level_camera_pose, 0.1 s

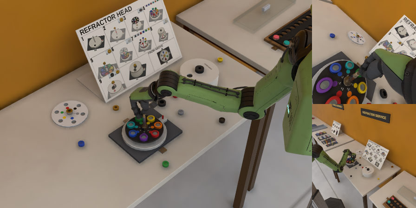R -44 1226 1196, 0 100 0, -82 0 57, 0, tips 15 44 123, 24 49 125, 6 50 125, -10 43 56. Base. Camera 1286, 1 70 71, 100 -1 0
R489806549500600500418500557000t500500500i500500500m500500500r500500500 B500500500

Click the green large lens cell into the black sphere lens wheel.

R489807549t502513495i497494498m499493496r500499501
